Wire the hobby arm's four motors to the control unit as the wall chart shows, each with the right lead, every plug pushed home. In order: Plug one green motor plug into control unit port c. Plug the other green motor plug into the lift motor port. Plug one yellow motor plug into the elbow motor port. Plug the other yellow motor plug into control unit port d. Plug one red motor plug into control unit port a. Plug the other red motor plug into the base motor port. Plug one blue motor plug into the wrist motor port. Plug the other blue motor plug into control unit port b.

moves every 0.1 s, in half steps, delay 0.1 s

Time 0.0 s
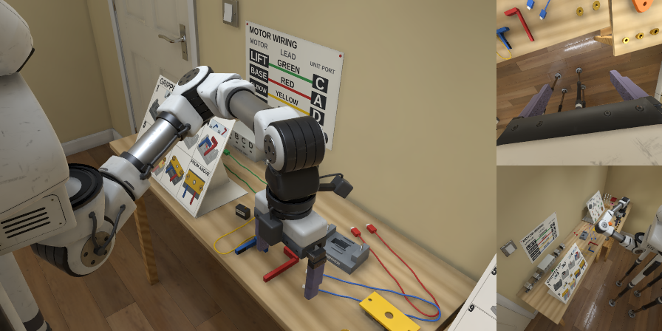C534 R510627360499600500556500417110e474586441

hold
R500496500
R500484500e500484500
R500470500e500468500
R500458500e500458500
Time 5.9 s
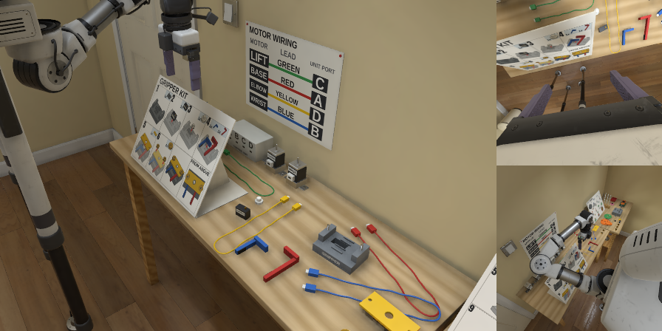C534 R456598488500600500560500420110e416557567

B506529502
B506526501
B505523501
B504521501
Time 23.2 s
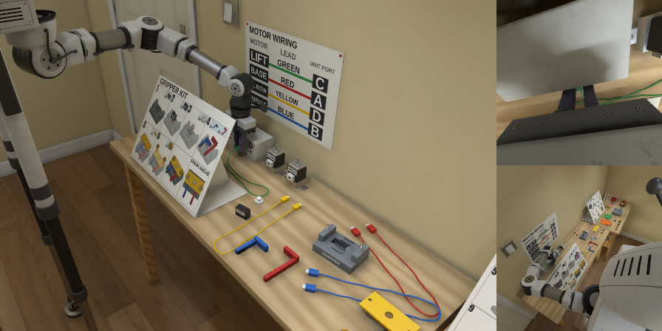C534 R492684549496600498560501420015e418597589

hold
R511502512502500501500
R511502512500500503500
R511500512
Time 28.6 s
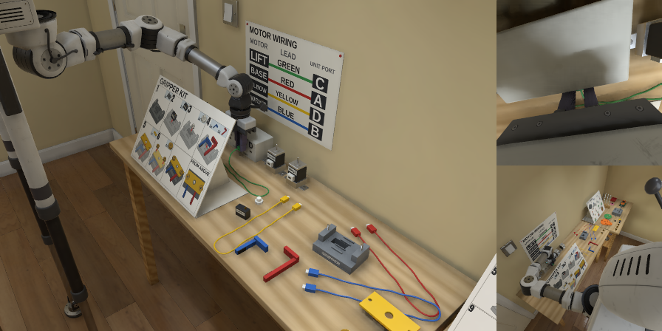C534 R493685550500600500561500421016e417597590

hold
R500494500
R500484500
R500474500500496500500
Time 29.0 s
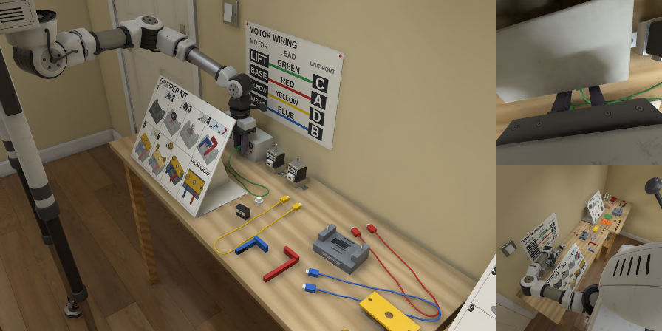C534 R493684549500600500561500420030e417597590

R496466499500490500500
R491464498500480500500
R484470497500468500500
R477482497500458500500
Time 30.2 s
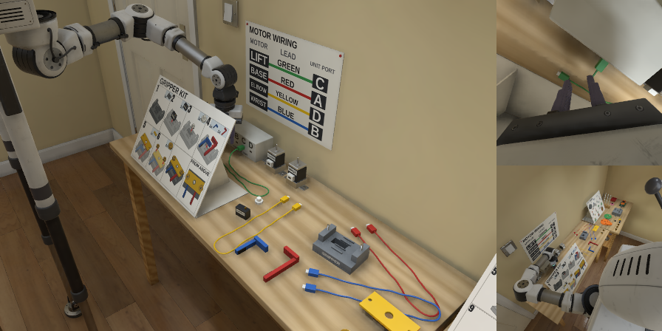C534 R480677548500600500600500495030e409589596

R473504496498446499500
R473510496498448499500
R475516496500454500500
R481522498500466500500
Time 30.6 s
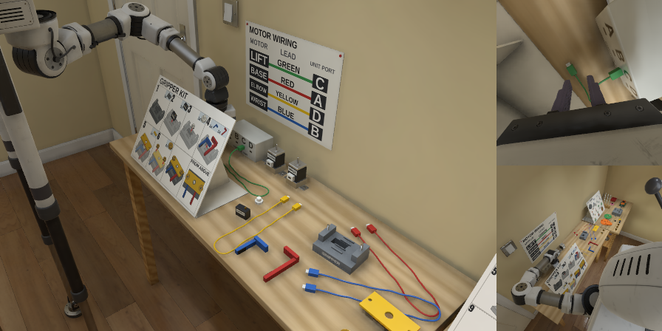C534 R473678547500600500594500535030e406588598

R488528498500476500500
R494526498500486500500
R498520499
R498514499
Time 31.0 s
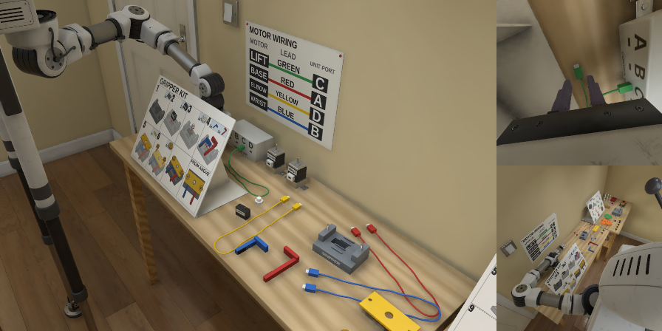C534 R471683546500600500585500553030e405591599

hold
hold
hold
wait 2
R500508503
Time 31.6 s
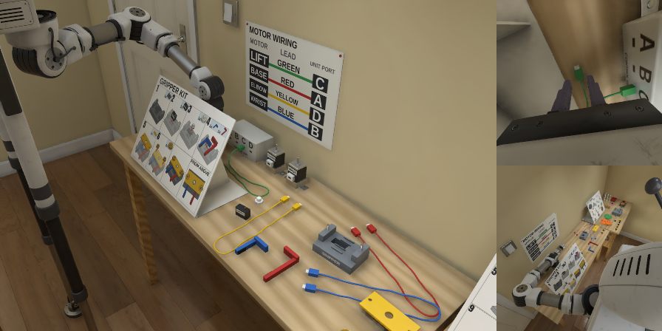C534 R470685546500600500585500553030e406592598

R500518503500498500500
R500526503
R502530501500498500500
R500526500
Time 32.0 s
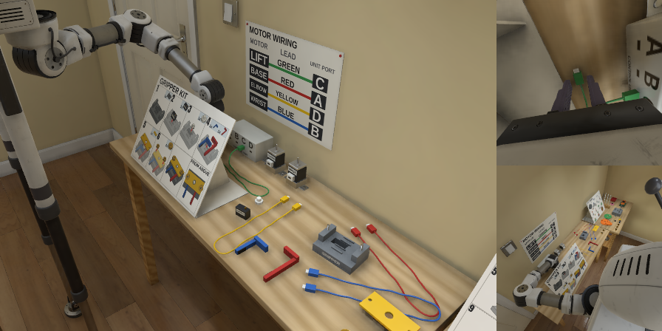C534 R471689547500600500584500554030e406594598

R500516500
R499506502
R500504500500500500470
hold
hold
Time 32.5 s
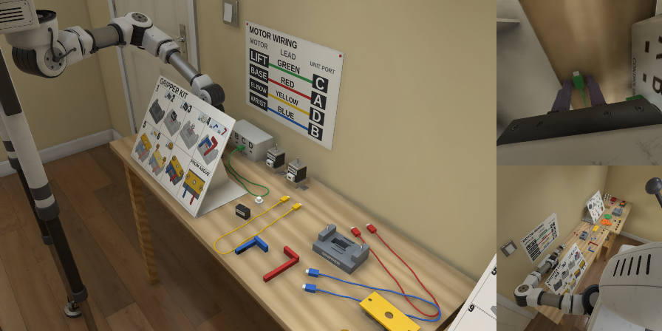C534 R471692547500600500584500554030e407596598

hold
hold
hold
hold
hold
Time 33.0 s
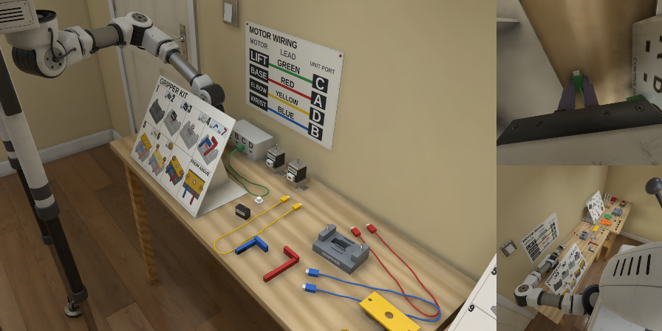C534 R471692546500600500584500554015e407596598

R500494503
R500480503
R498460509500506500500
R493448518500514500500
R485444531500524500500
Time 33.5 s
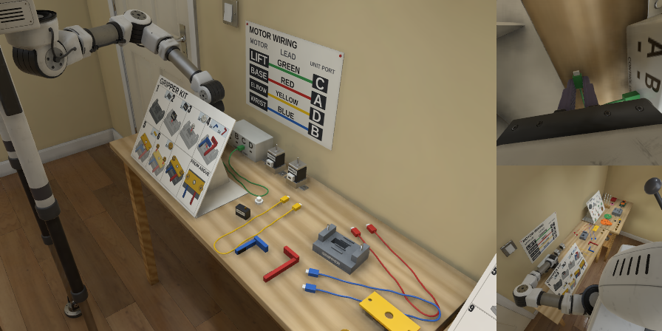C534 R470688547500600500585500553015e405593599

R479448545500534500500
R475460560499546502500
R470474569500554503500
R468486572502556501500
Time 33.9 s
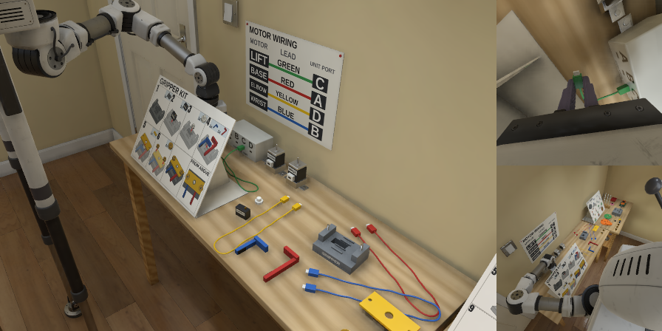C534 R466677557500600500596500529015e396585603

R468494572500556500500
R467498573500556500500
R467500573502556501500
R468500572502556501500
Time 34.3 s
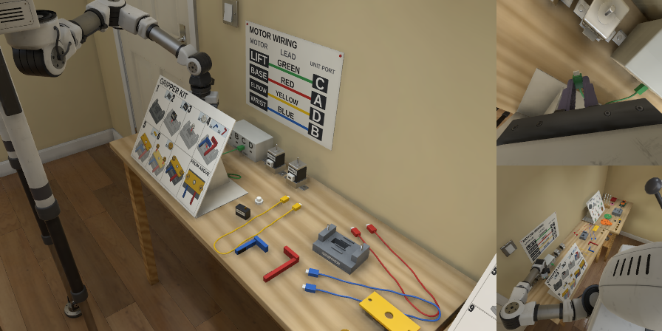C534 R459675573500600500599500487015e383582608

R469502573499556502500
R468504575499556502500
R468506572502556501500
R470514563502550501500
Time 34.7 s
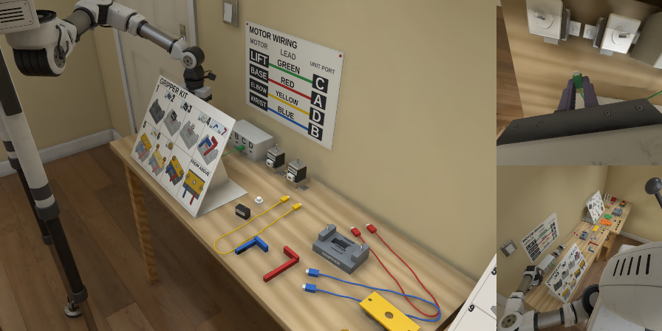C534 R452675589500600500585500447015e371582611

R474522554500542500500
R481528539500532500500
R490530525500520500500
R496524512500510500500
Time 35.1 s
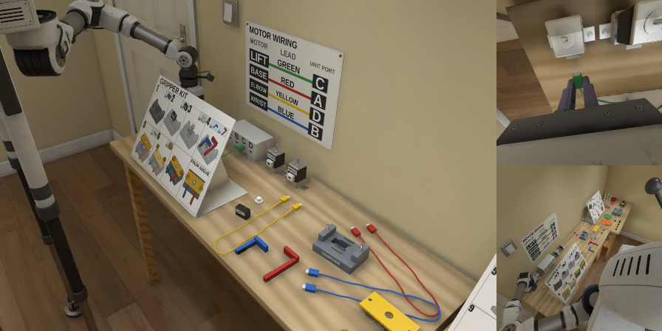C534 R446679601500600500564500423015e364584612

R497518503
R500510500
hold
hold
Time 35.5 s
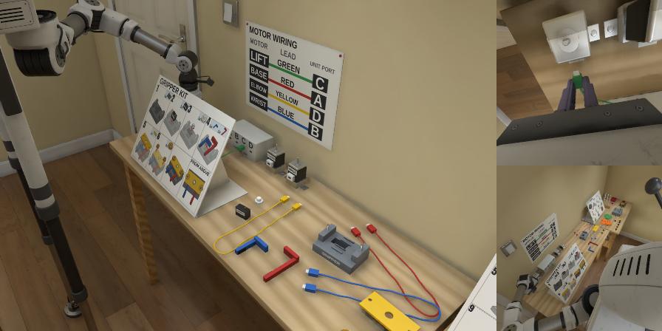C534 R445684602500600500561500420015e364587612

hold
hold
R510500500
R517502501
R516504503
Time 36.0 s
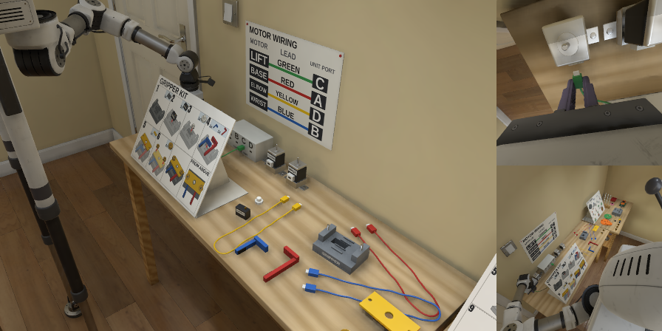C534 R447684602500600500561500420015e365587612

R511504506
R508506506
R506508505
R508504506
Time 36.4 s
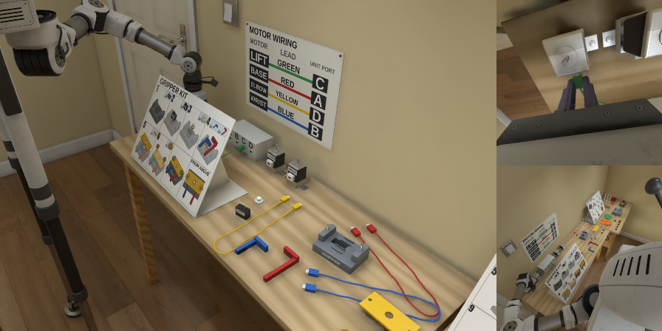C534 R449685603499600500561500420015e368588612

R511502509501500498500
R514502511
R519500515
R517500514
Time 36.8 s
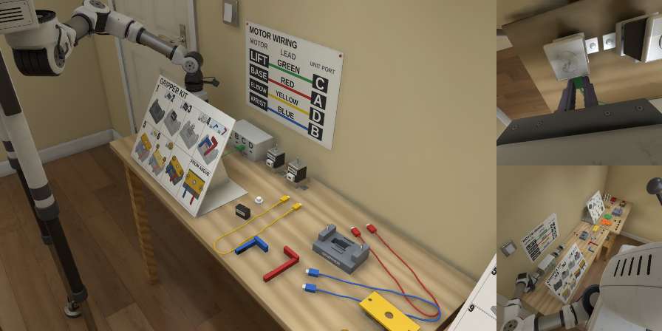C534 R450685604499600499561500420015e369589612

hold
hold
R505500504
R500500500
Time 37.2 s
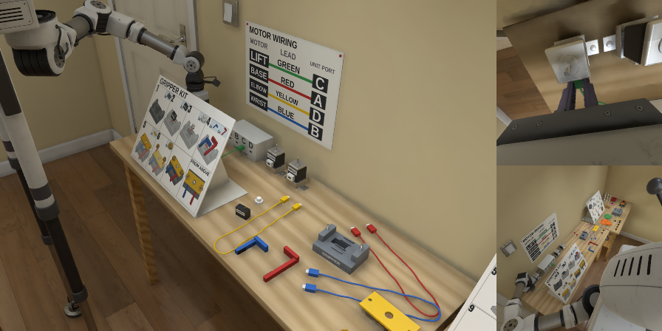C534 R451685604499600499561500421015e370589611

R498500499
hold
hold
R498500499500500500515
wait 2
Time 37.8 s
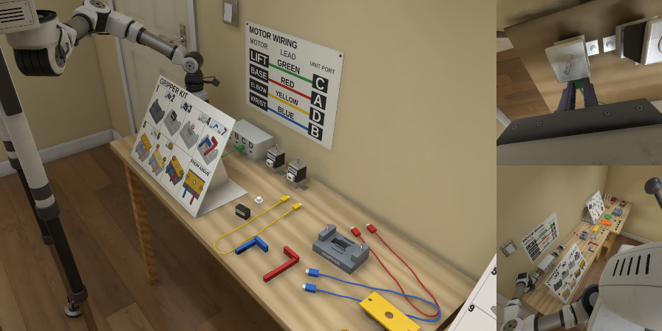C534 R451685604500600500561500421015e369589612

hold
hold
hold
R500496500
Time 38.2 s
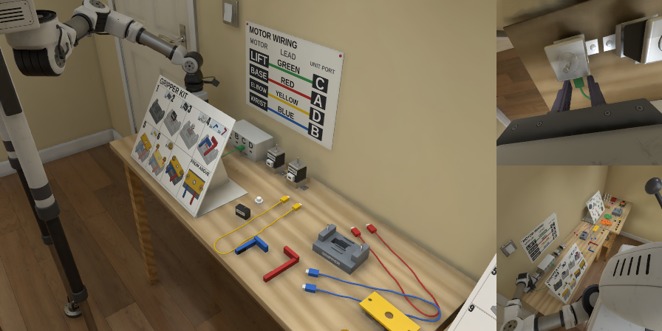C534 R450685604500600500561500421030e369589612

R501488498
R499478494
R496468486
R495464481
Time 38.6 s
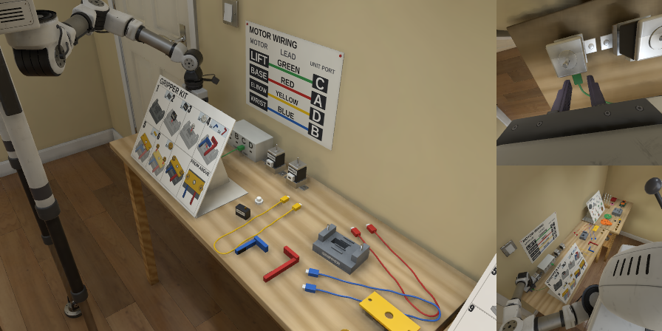C534 R450681603500600500561500420030e368587612

R496464476e493484499
R496470479
R495480483
R499490489
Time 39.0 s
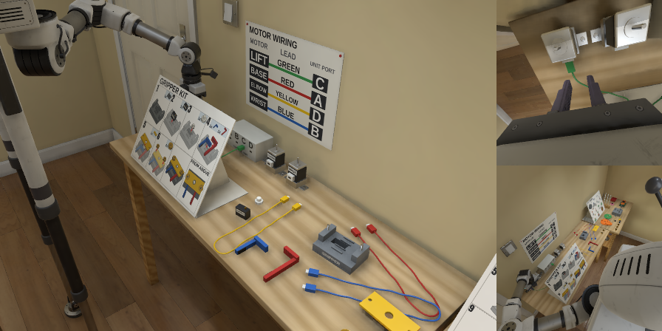C534 R449674599500600501561500420030e366583611

hold
hold
hold
R498500499 B500499500
B500495500
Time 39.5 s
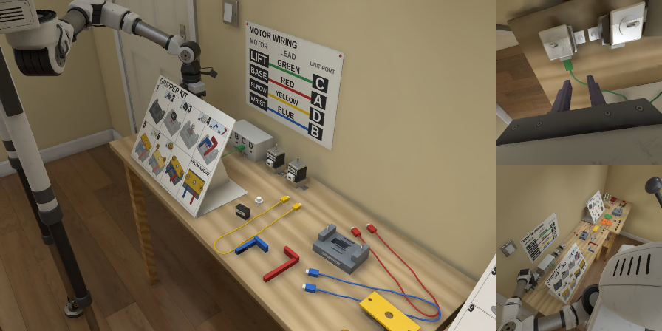C534 R449674597500600500561500420030e366582611

R500500500 B500490500
B500485500
B500480500
B500475500
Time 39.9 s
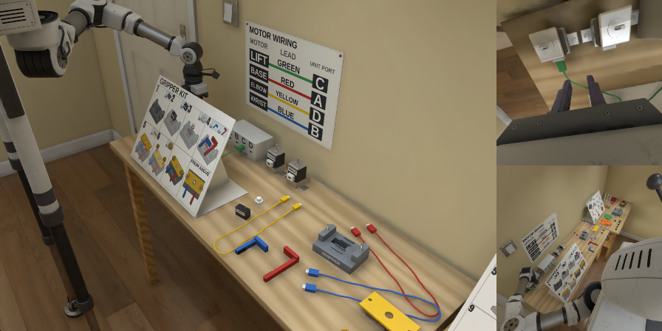C534 R452674594500600500561500420030e368582608

B499471500
B499467500
B500464500
B500462500
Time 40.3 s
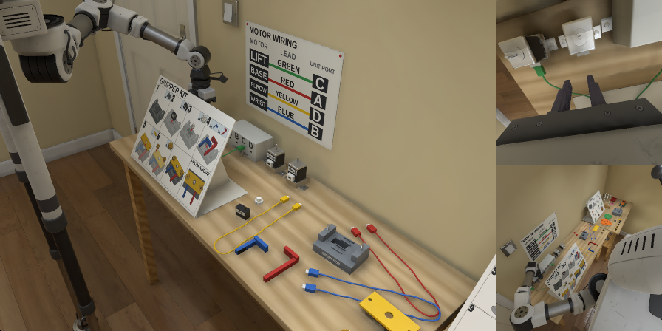C534 R460674583500600500561500420030e376582598

B500460500
B499458500
B499458500
B500458500
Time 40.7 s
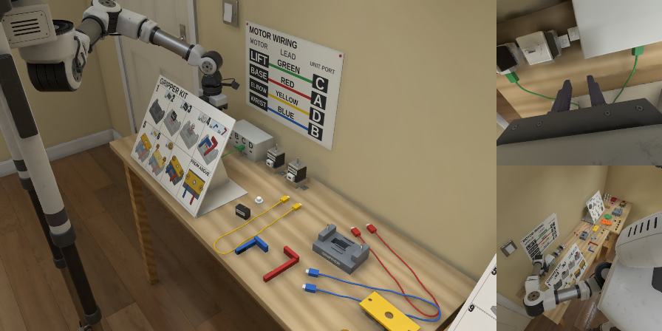C534 R471674568500600500561500420030e386582584

B500459500
B500460500
B499462499
B499464499
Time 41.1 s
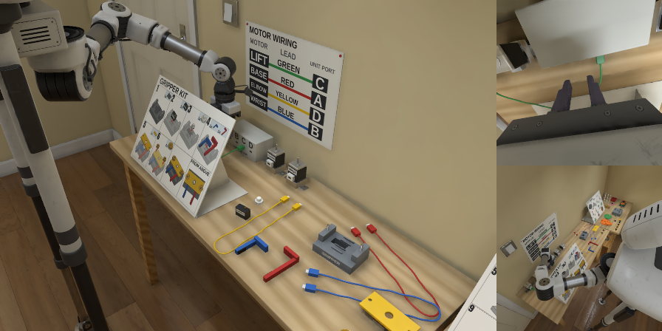C534 R482674554500600500561500420030e397582570

B500468500
B500472500
B500476500
B500480500
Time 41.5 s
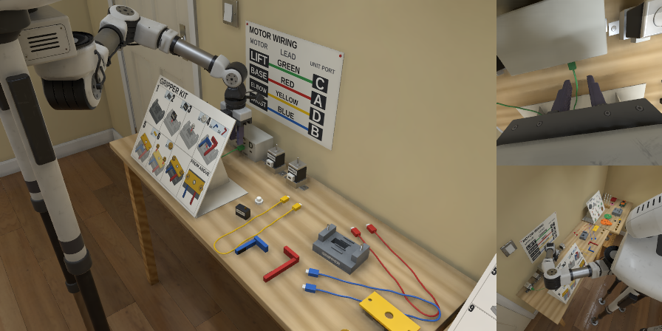C534 R490674543500600500560500420030e406582558

B500484500
B500490500
B500495500
hold
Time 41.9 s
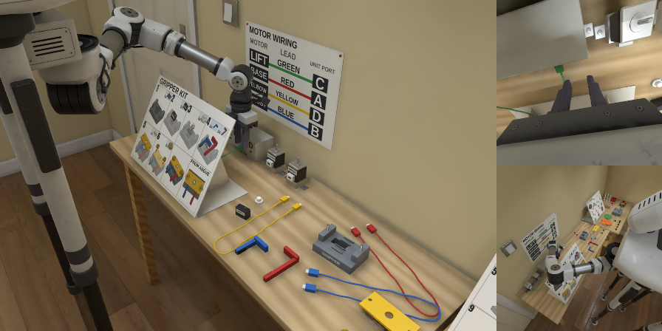C534 R494674538500600500560500420030e411582552

hold
hold
hold
R506500489500500500503
R513500477
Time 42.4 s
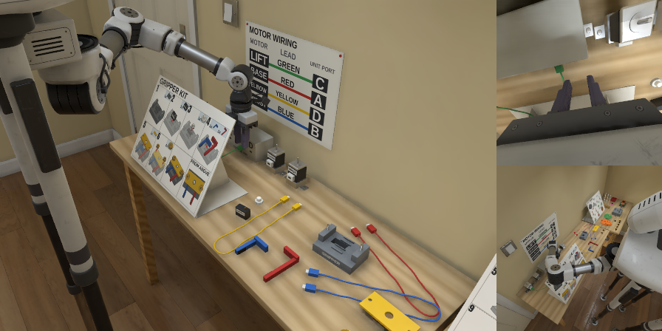C534 R494674538500600500560500420030e411582552

R525500456500498500500
R537502438
R547502422500496500500
R555502413
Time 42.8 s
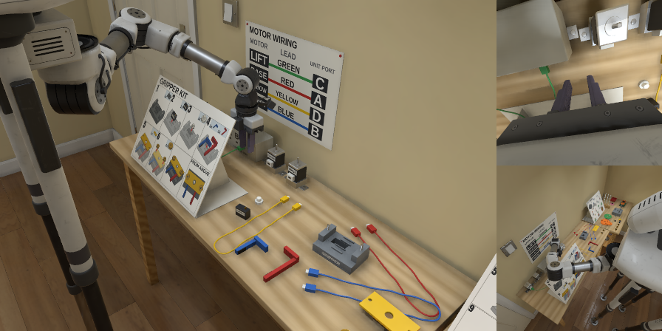C534 R499674529500600500561500421030e418582551

R557504407500496500500
R557506407500496500500
R557506407500496500500
R557508410498496499500
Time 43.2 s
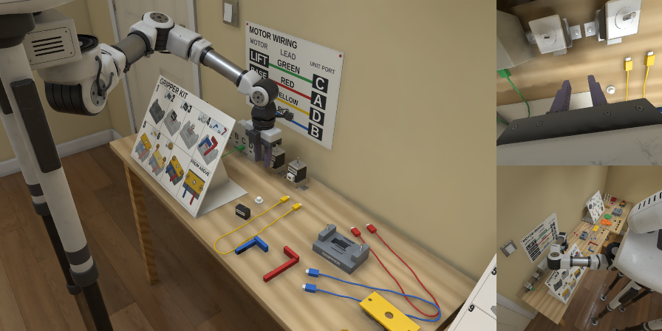C534 R511675509500600500564501423033e435585546

R551518418498496499500
R545526428
R533532447500498500500
R520534465
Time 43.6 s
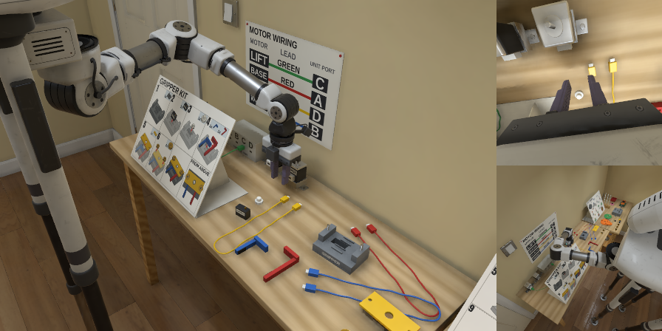C534 R523678491500600500566500425033e452589538

R509530482
R502522494
R500510500
hold
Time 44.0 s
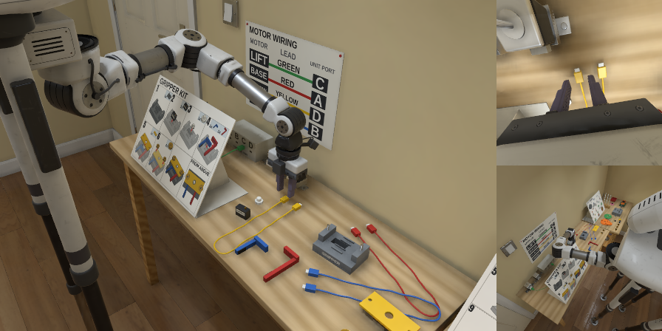C534 R525685486500600500566500425033e457593535

R500500500
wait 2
R497508497
R495518496
R495526496500502500500
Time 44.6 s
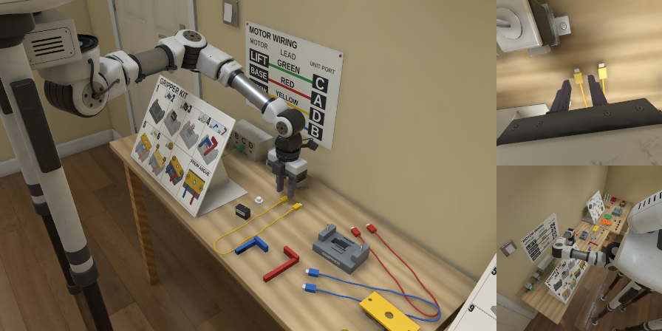C534 R525686486500600500566500425033e457594535

R497530497
R498524499
R500516500
R500508500
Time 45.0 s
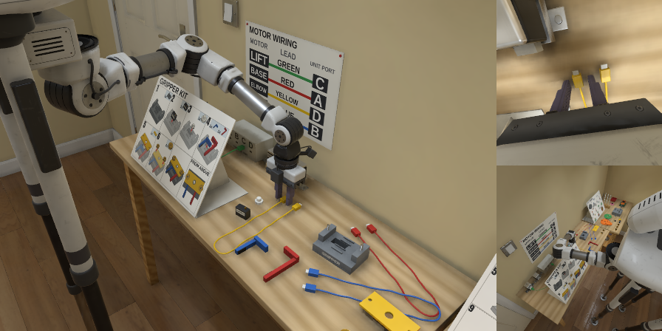C534 R525691486500600500566500424033e457597534

hold
hold
R499504502500500500467
hold
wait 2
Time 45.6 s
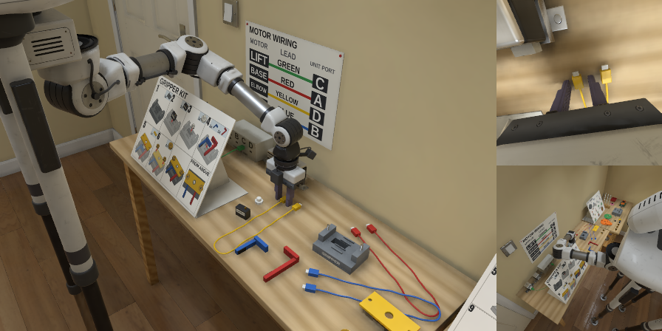C534 R525692486500600500566500424033e457597534

hold
R500504500
hold
hold
R502492501
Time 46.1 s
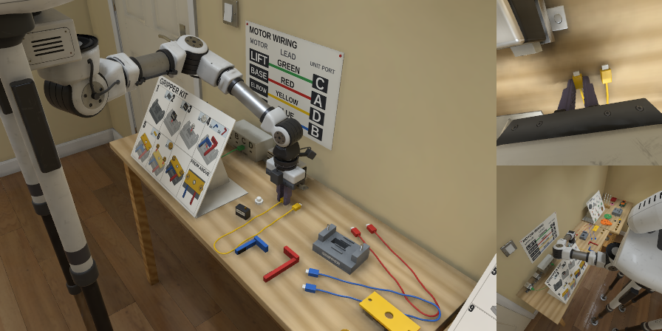C534 R525692486500600500566500424015e457597534

R502478501
R497456503
R495436503
R486418502500502500500
